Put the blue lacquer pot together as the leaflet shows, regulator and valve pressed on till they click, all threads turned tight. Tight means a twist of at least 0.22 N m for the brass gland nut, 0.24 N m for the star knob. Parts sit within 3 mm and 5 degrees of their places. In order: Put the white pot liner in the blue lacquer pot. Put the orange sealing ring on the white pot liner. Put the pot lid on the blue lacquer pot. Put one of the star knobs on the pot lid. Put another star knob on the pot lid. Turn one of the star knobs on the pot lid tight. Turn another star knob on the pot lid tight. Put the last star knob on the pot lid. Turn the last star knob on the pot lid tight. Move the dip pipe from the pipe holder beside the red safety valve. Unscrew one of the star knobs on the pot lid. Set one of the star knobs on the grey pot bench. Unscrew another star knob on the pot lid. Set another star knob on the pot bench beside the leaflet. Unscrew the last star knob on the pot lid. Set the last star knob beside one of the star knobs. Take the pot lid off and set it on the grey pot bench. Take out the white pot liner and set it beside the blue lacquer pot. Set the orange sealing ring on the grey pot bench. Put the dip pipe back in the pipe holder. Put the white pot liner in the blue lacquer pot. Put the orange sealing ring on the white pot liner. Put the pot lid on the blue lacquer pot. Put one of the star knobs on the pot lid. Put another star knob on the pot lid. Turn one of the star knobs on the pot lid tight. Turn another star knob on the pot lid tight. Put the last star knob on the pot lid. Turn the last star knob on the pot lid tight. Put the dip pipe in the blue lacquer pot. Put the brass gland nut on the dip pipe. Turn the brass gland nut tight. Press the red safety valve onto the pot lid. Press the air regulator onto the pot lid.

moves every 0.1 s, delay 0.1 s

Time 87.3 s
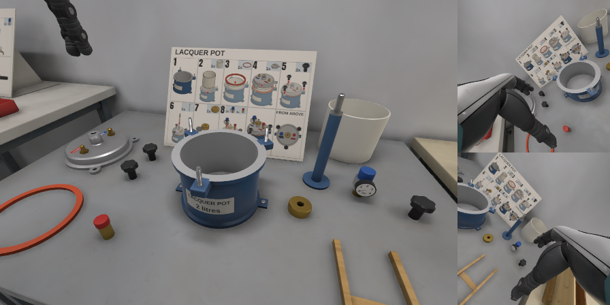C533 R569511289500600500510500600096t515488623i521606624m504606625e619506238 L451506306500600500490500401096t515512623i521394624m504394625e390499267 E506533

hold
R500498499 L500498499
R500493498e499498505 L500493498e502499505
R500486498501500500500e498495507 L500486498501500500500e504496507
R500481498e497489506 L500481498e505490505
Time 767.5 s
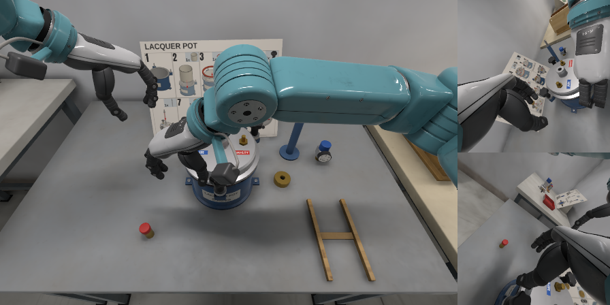C550 R477579304500600500402500521056t515512625i521583625m504584625e573541302 L454561331500600500430500429042t515482625i521425625m504425625e378531275 E500550

R514498502500490500500t500504500i500496500m500498500
R515500502500490500500t500501500i500497500m500497500
R516500502500489500500i500495500
R516500501500489500500t500503500m500495500
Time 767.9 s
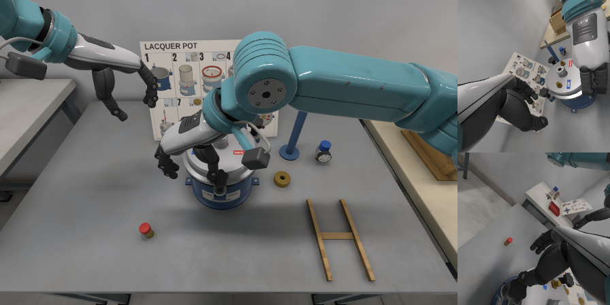C550 R483578305500600501400500508051t515514625i521579625m504581625e579542301 L454561331500600500430500429042t515482625i521425625m504425625e378531275 E500550

R515500502500489500500t500506499i500496499m500498499
R515500502500489499500t500500499i500499500m500499500
R515501502500490499500t499500500m500499500
R514503501499491500500t500499500
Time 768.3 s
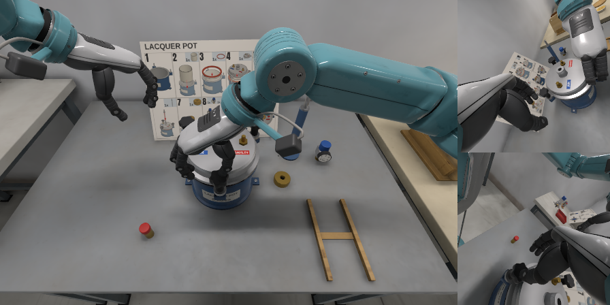C550 R489578305500600501400500491045t515517624i521576625m504578625e583544299 L454561331500600500430500429042t515482625i521425625m504425625e378531275 E500550

R512507501499492500500
R506511501
R502512501500496499500e501503500
R500508500500491500500
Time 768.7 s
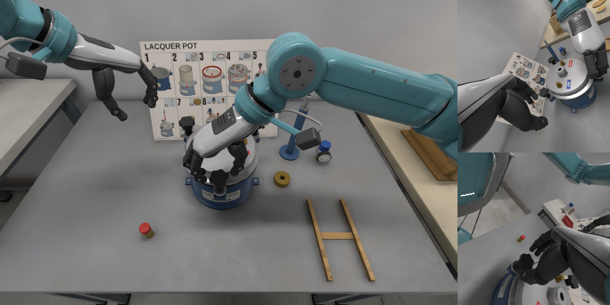C550 R493581306500600500402500482045t515517624i521577625m504577625e585546298 L454561331500600500430500429042t515482625i521425625m504425625e378531275 E500550

R500503500500480500500
R500501500500465499500
R500500500500453499500
R500500500500448500500
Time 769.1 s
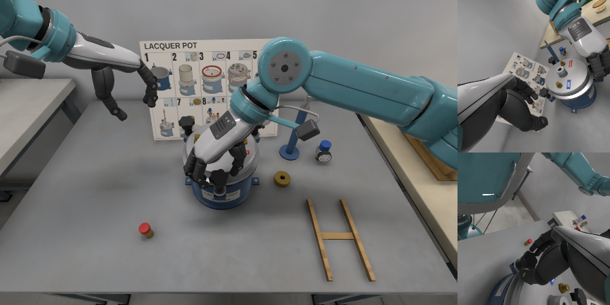C550 R493583306500600500421500439045t515517624i521577625m504577625e576548301 L454560330500600500430500429042t515482625i521425625m504425625e378531275 E500550

R500500500500446500500e453494508
R500500500501446500500e451485507
R500499500501453499500e459476504
R500500500500473499500
